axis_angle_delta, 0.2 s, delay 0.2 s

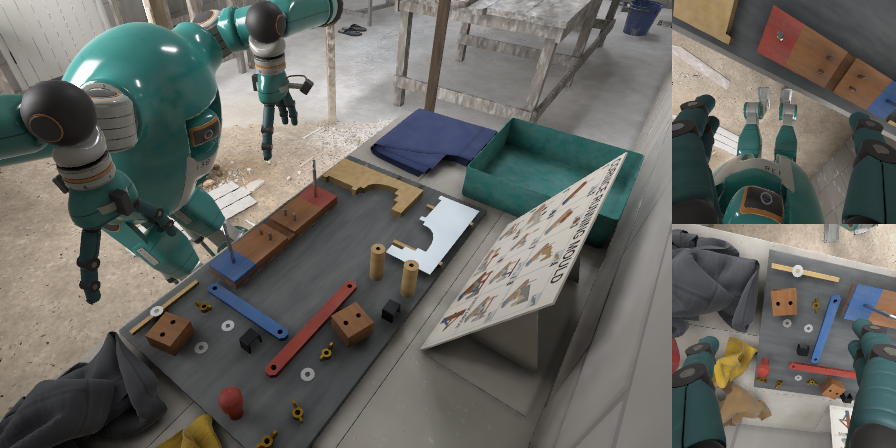R 282 -481 232, 0 0 -100, 17 98 -1, 126, tips 0 -75 146, 12 74 147, -12 74 147. L 366 -63 209, 0 0 -100, 0 -100 0, 126, tips 0 75 145, 12 -74 147, -12 -74 147. Base. Camera 689 -826 686, -19 72 -67, 97 24 -2

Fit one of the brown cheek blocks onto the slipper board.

right position: 0.0 0.0 -3.5; gripper: 10.6; thumb: 0.0 1.4 0.0; index: 0.0 -1.4 0.0; middle: 0.0 -1.4 0.0
left position: 0.0 0.0 0.0
